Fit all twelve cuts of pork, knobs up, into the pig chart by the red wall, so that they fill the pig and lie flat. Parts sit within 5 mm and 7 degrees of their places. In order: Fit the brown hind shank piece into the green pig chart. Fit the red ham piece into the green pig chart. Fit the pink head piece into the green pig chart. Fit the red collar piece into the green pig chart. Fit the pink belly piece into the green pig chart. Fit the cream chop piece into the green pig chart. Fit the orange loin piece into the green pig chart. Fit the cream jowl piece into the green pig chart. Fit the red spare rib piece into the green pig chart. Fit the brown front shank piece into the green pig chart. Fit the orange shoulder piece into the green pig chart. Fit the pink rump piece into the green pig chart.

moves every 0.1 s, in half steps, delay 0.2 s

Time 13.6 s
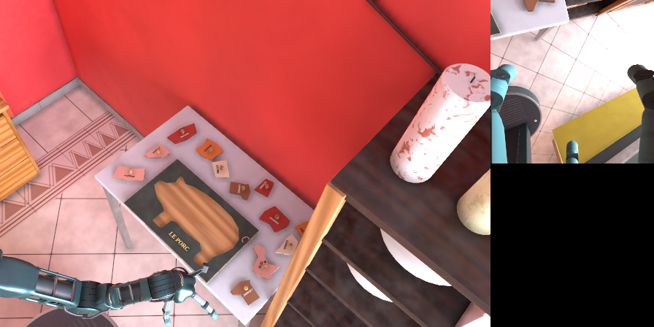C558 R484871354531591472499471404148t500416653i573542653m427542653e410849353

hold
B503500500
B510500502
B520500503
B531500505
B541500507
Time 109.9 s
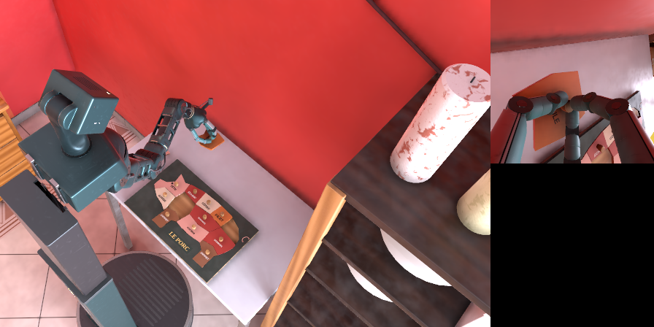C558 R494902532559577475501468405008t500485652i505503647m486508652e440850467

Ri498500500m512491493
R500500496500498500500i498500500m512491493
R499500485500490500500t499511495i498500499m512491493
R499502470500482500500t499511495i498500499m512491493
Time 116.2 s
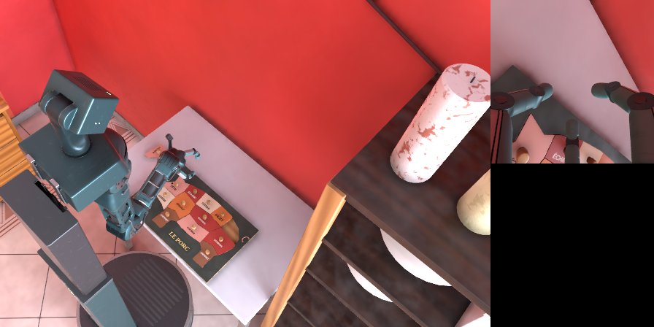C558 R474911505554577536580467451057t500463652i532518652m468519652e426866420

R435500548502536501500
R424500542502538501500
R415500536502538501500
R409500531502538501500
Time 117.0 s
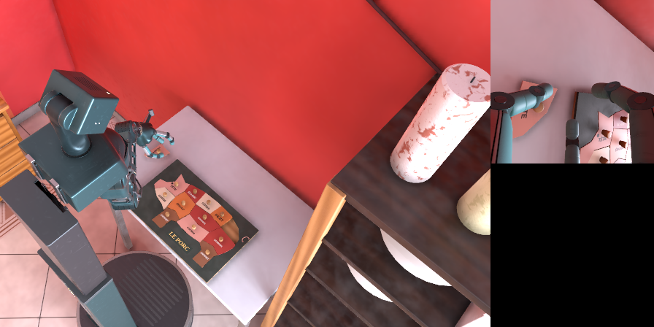C558 R444911526565576501540467415057t500463652i532518652m468519652e422862444

R470502506499510502500
R489500502499504502500
hold
hold
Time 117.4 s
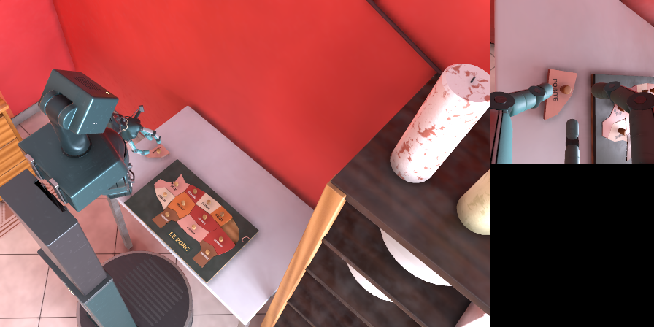C558 R433912528564576493528468410057t500463652i532518652m468519652e417859452

hold
R518518498t500504500i497498500m503498500
R536536496t500509500i492495500m508495500
R539542493t500512500i490494500m510494500
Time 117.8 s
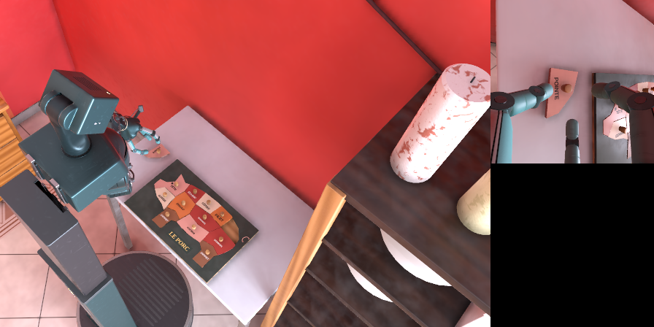C558 R432912528564576492528468410057t500463652i532518652m468519652e417859453

R531536497t500512500i490494500m510494500
R518528498t500512500i489494500m510494500
R507518498t500510500i490494500m510494500
R500510500t500503499i496497498m504498498
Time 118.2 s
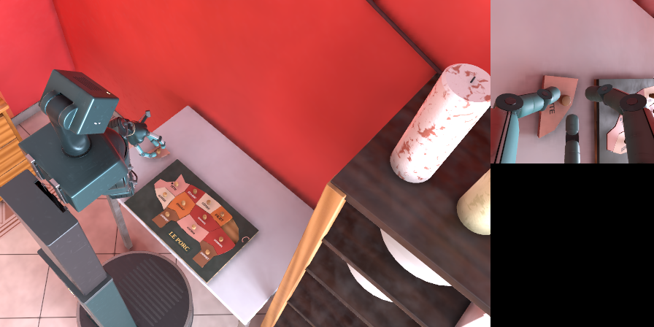C558 R439919527564577492528468410036t500475653i523513653m477513652e419860452

R500506500t500502500i498499500m501499500
R500502500i498499499m501499499
Rt500506498i493496498m507496498
Rt500509496i488493494m512493494
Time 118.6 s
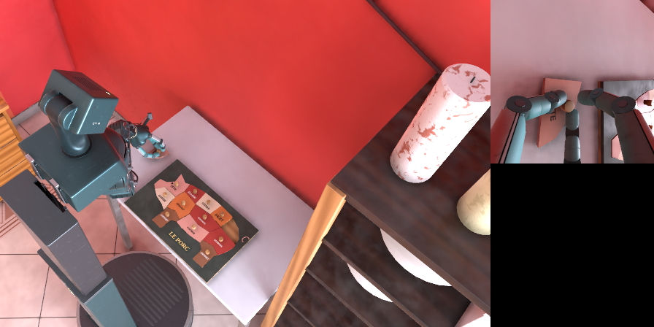C558 R440922527564576492528468410019t500482652i515509652m484509652e420860452

Rt500511495i488493493m514492493
R500498500
R500490500i496498498e499488502
R500474500t500509496i500500501m510494495e499472502
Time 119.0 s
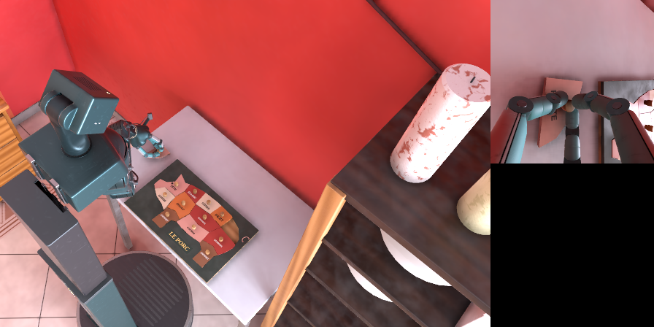C558 R440922527564577492528468410009t500485652i507504648m486508651e420860452

R500458500t500507497i502501502m508494496e500460500
R500448500m508494496e500458500
R500448500m508494496e501458498
R500454500m508494495e500458500
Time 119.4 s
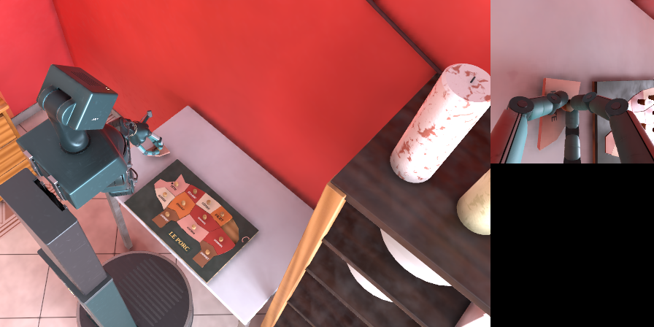C558 R440917527564577492528468410009t500485652i506503648m486508652e420855452

R500460500m508494495e500458500
R500468500i500499500m508493496e499458502
R500482500m508493496e499468502
Rm508493496
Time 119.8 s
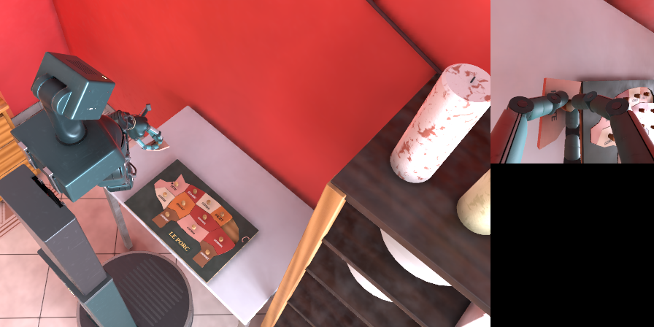C558 R440907527564577492528468410009t500485652i507504649m486508652e420846451

Ri499499500m509493495
R500500500m509493494
Rt500508496i499499499m509492494
R501500498i499499499m509492495
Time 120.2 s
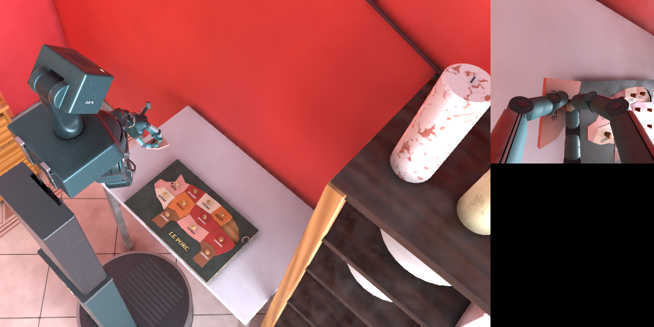C558 R440905527564577492528468410009t500485652i507504649m486508652e420842452

R509500488500496500500m508492495
R522500476500488500500m509492495
R537502459500480500500m509492495
R549504446500472500500m509492494
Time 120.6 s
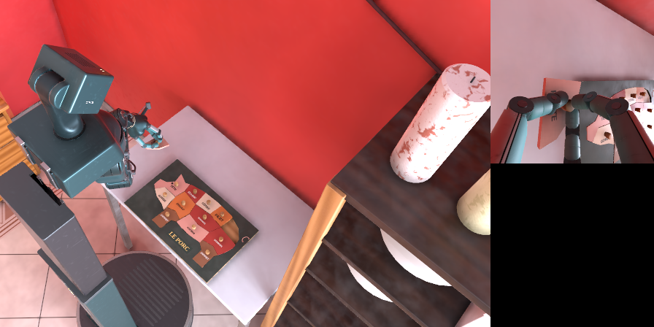C558 R440905526564576493529468410009t500485652i507504649m486508652e420842450

R557504434500466500500m509491494
R562504432500464500500m509491494
R563504430500464500500i500499500m509491495
R565504431499464497500i500499500m509491495
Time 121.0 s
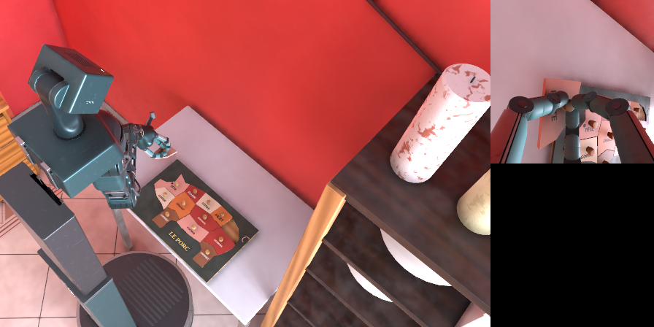C558 R450906516564577505546468417009t500485652i507504649m486508652e425847432

R565504431499464497500i500499500m509491495
R563506430500462500500i500499500m509491494
R563506430500462500500i500499500m509491494
R564504433499462497500i500499500m509491494
